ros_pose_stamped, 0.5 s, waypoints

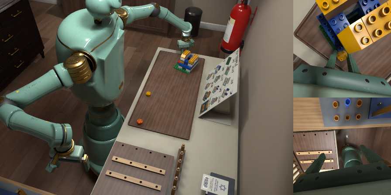R 158 -562 225, 0 0 -100, -99 -17 0, 110. L 441 581 35, 12 -22 -97, -89 -46 0, 31. Base. Camera 546 -927 1091, -18 68 -72, 96 28 2
right_pose: {position: {x: 0.1579, y: -0.5624, z: 0.2250}, orientation: {x: -0.765, y: 0.643, z: -0.002, w: 0.001}}
right_gripper: {position: 0.1100}
left_pose: {position: {x: 0.4411, y: 0.5807, z: 0.0352}, orientation: {x: 0.846, y: -0.517, z: 0.110, w: 0.065}}
left_gripper: {position: 0.0311}
base: {forward: 0.0000, left: 0.0000, turn_left: 0.000}

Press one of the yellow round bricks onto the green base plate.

right_pose: {position: {x: 0.1577, y: -0.5624, z: 0.2252}, orientation: {x: -0.765, y: 0.643, z: -0.002, w: 0.001}}
left_pose: {position: {x: 0.4404, y: 0.5807, z: 0.0348}, orientation: {x: 0.847, y: -0.517, z: 0.109, w: 0.065}}
left_gripper: {position: 0.0441}
